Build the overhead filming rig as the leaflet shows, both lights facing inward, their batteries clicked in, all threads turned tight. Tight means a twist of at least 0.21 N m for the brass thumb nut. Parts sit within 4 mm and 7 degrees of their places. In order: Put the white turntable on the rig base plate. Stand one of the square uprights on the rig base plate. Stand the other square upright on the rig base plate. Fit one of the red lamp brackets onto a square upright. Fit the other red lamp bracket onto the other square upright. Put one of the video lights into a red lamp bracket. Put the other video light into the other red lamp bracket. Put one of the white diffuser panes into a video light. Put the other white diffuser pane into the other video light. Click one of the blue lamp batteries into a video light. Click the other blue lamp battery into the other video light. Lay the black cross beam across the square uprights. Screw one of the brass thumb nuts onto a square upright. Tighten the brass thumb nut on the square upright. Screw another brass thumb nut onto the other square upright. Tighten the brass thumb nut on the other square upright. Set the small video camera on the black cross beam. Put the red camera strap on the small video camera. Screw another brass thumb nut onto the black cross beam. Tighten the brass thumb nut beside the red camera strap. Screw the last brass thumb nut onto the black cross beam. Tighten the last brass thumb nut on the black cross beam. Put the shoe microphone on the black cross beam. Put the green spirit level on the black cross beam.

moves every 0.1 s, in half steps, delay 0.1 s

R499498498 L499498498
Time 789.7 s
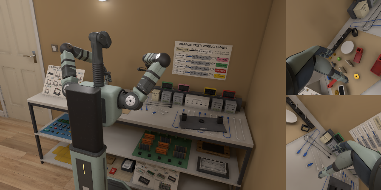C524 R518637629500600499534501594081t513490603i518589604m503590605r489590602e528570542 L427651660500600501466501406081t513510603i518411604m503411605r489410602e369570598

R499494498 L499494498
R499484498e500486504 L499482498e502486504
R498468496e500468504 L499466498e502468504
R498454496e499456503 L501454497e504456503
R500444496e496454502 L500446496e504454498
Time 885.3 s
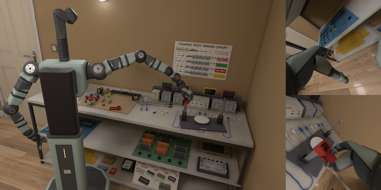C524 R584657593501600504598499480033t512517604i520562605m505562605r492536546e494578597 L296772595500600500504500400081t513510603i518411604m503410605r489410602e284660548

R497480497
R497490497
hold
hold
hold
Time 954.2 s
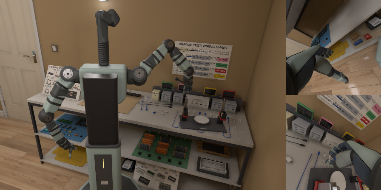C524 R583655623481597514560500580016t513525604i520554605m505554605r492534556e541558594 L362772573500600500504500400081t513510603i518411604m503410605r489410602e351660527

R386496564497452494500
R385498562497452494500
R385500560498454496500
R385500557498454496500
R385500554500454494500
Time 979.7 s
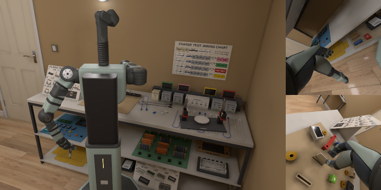C524 R411687681502600500405502532017t513525604i520554605m505554605r492534556e467603624 L362772573500600500504500400081t513510603i518411604m503410605r489410602e351660526

R500528494
R500532494500500497500
R501526496
R503516497
hold
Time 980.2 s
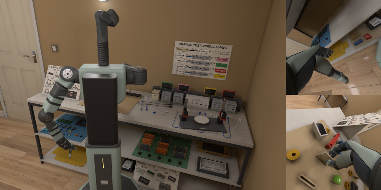C524 R411694681504600500405504531017t513525604i520554605m505554605r492534556e467609623 L362772573500600500504500400081t513510603i518411604m503410605r489410602e351660526

hold
hold
Rt500503500i500497500m500497500
Rt500505500i500495500m500495500
Ri500495500
Rt500504500i500495500m500495500
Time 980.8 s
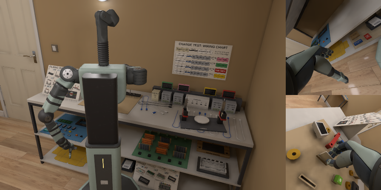C524 R411694681504600500405504532009t513528604i520550605m505550605r492534556e467610623 L362772573500600500504500400081t513510603i518411604m503410605r489410602e351660526

Rt500504500i500495500m500495500
Rt500504500i500495500m500495500
Rt500504500i500494500m500495500
Rt500501500i500498500m500499500
Rt501508497i499497498m500497498r500500499
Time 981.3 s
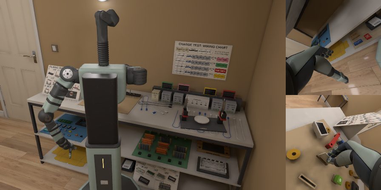C524 R411694681504600500405504532001t513531605i520544606m505544606r492534556e467610623 L362772573500600500504500400081t513510603i518411604m503410605r489410602e351660526

Rt502516493i498494496m499494495r500500497
Rt502520491i498492496m499492495
Rt502518492i498491496r500500498
Rm500491496r500500498
Rr500500498
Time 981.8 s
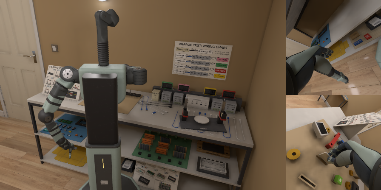C524 R411694681504600500405504532000t513534604i520544605m504544605r492534552e467610623 L362772573500600500504500400081t513510603i518411604m503410605r489410602e351660526

Rr500500498
hold
Rr500500498
R503486497
R503468497500502500500
R512452492500508500500r500501498
R531446485501520501500
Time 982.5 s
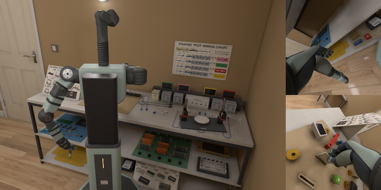C524 R411691681504600500405504532000t513534604i520544605m505544605r492534549e467607623 L362772573500600500504500400081t513510603i518411604m503410605r489410602e351660526

R554446480501534501500e524384500
R585450478501544501500e532384492
R612456479501550501500m499491495r500501499e539396487
R630468484501552499500
R631478485501550499500
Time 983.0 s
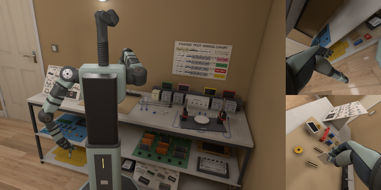C524 R432677677503600501424502564000t513534604i520544605m505544605r492535547e475573622 L362772573500600500504500400081t513510603i518411604m503410605r489410602e351660526

R630484487501548499500
R630488487501548499500
R631490485501546499500
R632490484501546499500
R629490481503544500500
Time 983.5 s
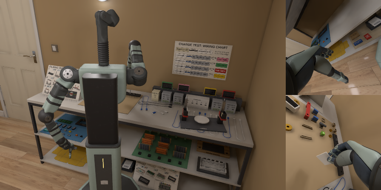C524 R463674674504600501455501589000t513534604i520544605m505544605r492536546e486564619 L362772573501600500504500400081t513510603i518411604m503410605r489410602e351660526

R629490478503544500500
R631490474501544499500
R628490471501542499500
R625488468501542499500
R625488465500542497500
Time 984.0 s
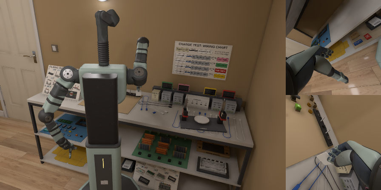C524 R497671668505600501494499600000t513534604i520544605m505544605r492536546e501558616 L362772573500600500504500400081t513510603i518411604m503410605r489410602e351660526

R624486460500542497500
R623486456501542499500
R621484454501542499500
R621482451500542497500
R617482447500540497500
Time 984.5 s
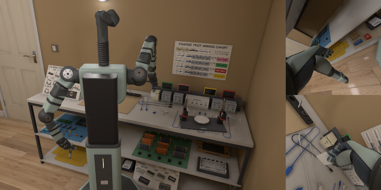C524 R533667656507600499536498593000t513534604i520544605m505544605r492536546e516553608 L362772573500600500504500400081t513510603i518411604m503410605r489410602e351660526

R615480443500540497500
R615480440500540497500
R612478438500540497500
R609478435500538497500
R611476433500538497500
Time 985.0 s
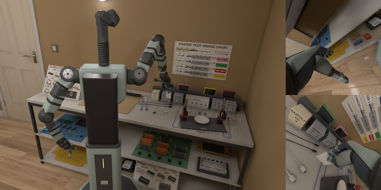C524 R560663642508600497564497577000t513534604i520544605m505544605r492536546e525551601 L362772573500600500504500400081t513510603i518411604m503410605r489410602e351660526

R609476429500538497500
R608476428500538497500
R603476427500536497500
R603478424500536497500
R602478423500536497500
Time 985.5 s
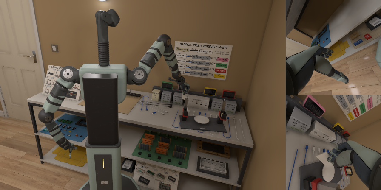C524 R592656622509599493588496547000t513534604i520544605m505544605r492536546e536550591 L362772573500600500504500400081t513510603i518411604m503410605r489410602e351660527

R602478423499536499500
R603480421499536499500
R602484420499536499500
R602488420500536497500
R602492423498534496500
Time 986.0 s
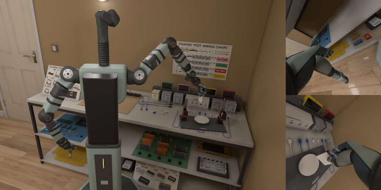C524 R617652603507599490598495519000t513534604i520544605m505544605r492536546e543554586 L362772573500600500504500400081t513510603i518411604m503410605r489410602e351660527

R602498425497534497500
R595506433499530499500
R583514446499520499500
R565520462500510497500
R549520477500504497500
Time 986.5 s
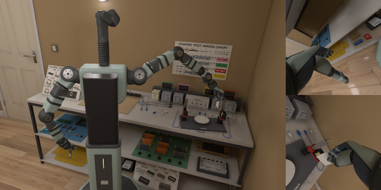C524 R643653585505599487599494492000t513534604i520544605m505544605r492536546e556568581 L363772573500600500504500400081t513510603i518411604m503410605r489410602e351660527

R532520486
R518522492
R508520497
R503512497
hold
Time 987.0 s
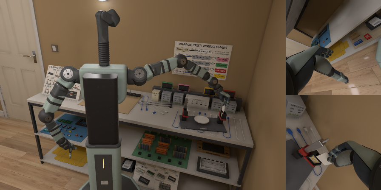C524 R651659582505599487599493490000t513534604i520544605m505544605r492536546e561579579 L362772573500600500504500400081t513510603i518411604m503410605r489410602e351660527

hold
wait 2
R497498500
R494498500
hold
R496496499
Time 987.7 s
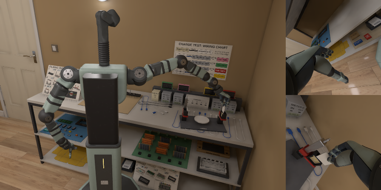C524 R651660582506599487599493490000t513534604i520544605m505544605r492536546e561580579 L362772573500600500504500400081t513510603i518411604m503410605r489410602e351660527

Rt502516493i497490496m499490494
hold
hold
hold
hold
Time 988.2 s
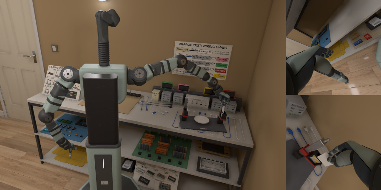C524 R651660582506599487599493490000t513533604i519544605m501543604r492536546e561579579 L362772573500600500504500400081t513510603i518411604m503410605r489410602e351660527

hold
R499498501503496503500
R502498504504490504500
R502498504505488507500
R502498504503488506500t501517493m503491495
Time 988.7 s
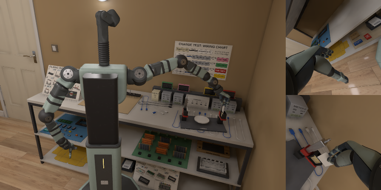C524 R651660583505599488600495493000t513533604i519544605m501542604r492536546e561579578 L362772573500600500504500400081t513510603i518411604m503410605r489410602e351660527

hold
hold
Rm499493496
hold
hold
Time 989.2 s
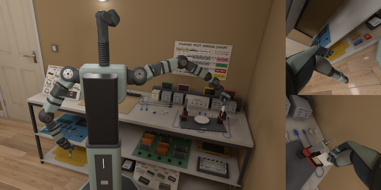C524 R652660583502599490600497498000t513533604i519544605m506543604r492536546e562580576 L362772573500600500504500400081t513510603i518411604m503410605r489410602e351660527

hold
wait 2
R497504500499502499500
R497512500496504499500
R499514499
R501512499
